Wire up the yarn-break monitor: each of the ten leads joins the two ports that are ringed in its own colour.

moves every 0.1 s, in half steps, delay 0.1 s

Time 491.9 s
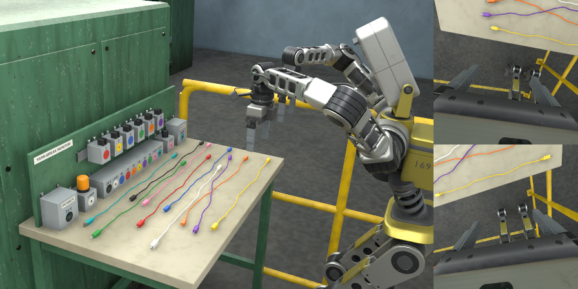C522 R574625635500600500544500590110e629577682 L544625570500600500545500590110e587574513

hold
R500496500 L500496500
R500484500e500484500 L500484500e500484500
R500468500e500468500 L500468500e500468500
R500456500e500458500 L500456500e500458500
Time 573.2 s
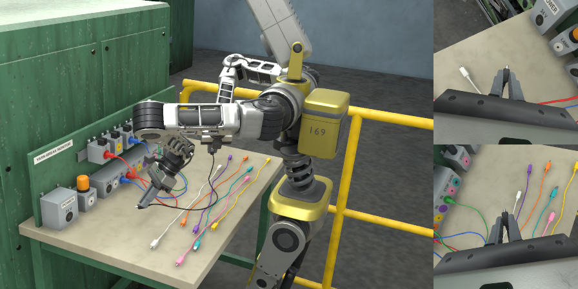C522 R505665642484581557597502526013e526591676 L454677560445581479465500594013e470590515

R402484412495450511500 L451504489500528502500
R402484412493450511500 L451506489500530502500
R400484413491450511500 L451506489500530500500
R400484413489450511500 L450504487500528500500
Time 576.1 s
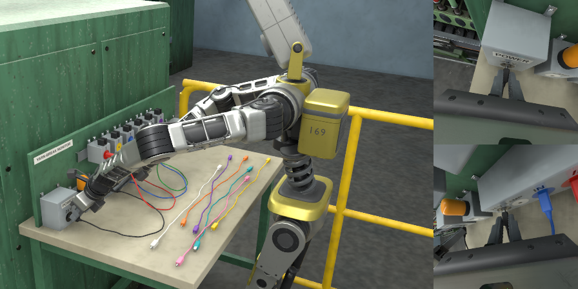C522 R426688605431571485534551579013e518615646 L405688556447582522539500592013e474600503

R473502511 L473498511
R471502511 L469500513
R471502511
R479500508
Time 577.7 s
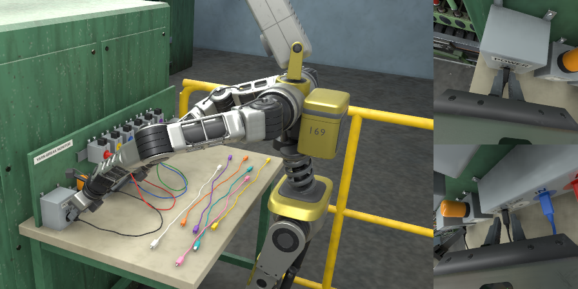C522 R425688605430570485534551579022e518615646 L404688557446581523539500592026e474601503

hold
R502498502 L502500498
R514488502 L513490494
R533478504502500500503 L529478489
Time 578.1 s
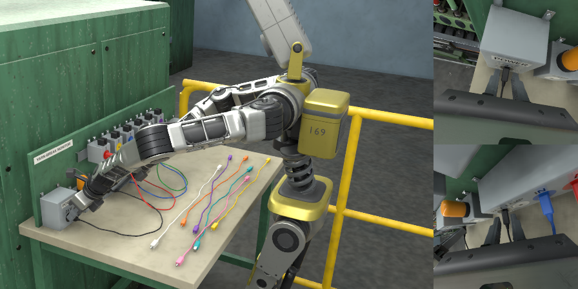C522 R426688605430570485533551579022e518614649 L404688557446581523539500592026e475600502

R560470517506500497500 L553470486500490498500
R584464533511500495506e515450583 L573466488500478498503
R600458545519500492500 L592474496500460500500
R604450547527500487500 L605486502500446500500e505510493
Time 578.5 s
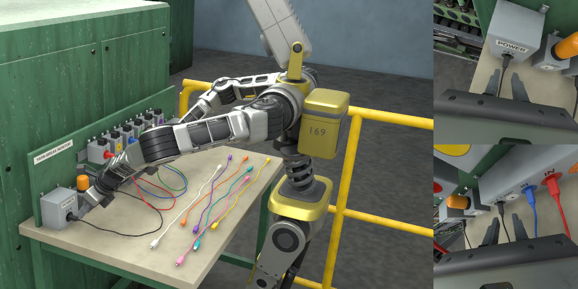C522 R440681610432572489535545582028e521604665 L417681554444581516528500596029e480599492

R592428532530500485500 L610496508500438500500e490516519
R580408517532504484500 L612500510500438500500e482522536
R582418529532514484500 L614500507500436500500e477526549
R589444555532528482500 L613502505500436500500
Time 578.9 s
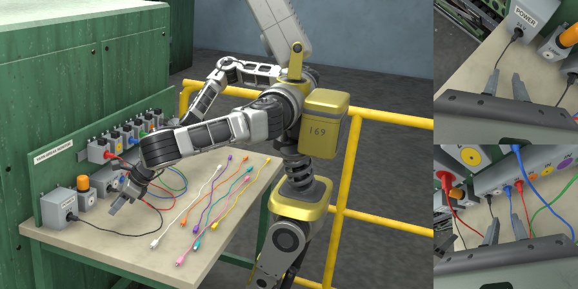C522 R459664616439579507540523589028e522586669 L441680555442581491484500599029e477603498

R590484585525540485500 L614502507498436500500
R588514601515548488500 L614502507498436498500
R588532607509552491500 L614502507500436498500e484534576
R588536607507552493500 L614504507500438498500e483516584
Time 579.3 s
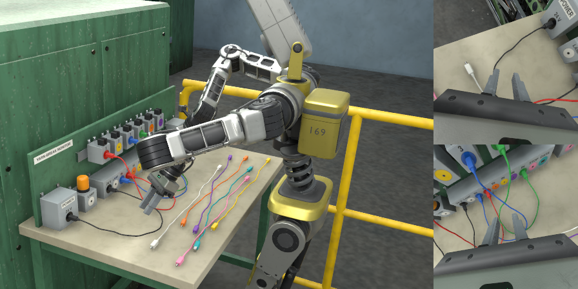C522 R478662634453581535566506575028e526583675 L465680557453581466441500581029e473611513

R588538607505552493500 L610504508498440500500e483504586
R588536607504550496500 L606508508498440500500e489502582
R588536605504550496500 L593514508500446500500e496502569
R588534601502550496500 L581520505500454498500e500504556
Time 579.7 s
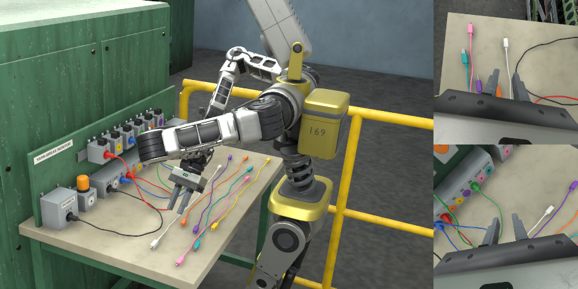C522 R497670657472581552589502546028e535587687 L488681559471581449412499548029e471612529

R586534601502550498500e573534562 L563520503500464498500e501502542
R584534599500548500500e583538561 L545518503500474500500e499498530
R579534594500544500500e591540554 L525510503500486500500e500498516
R572530585500542500500e583528543
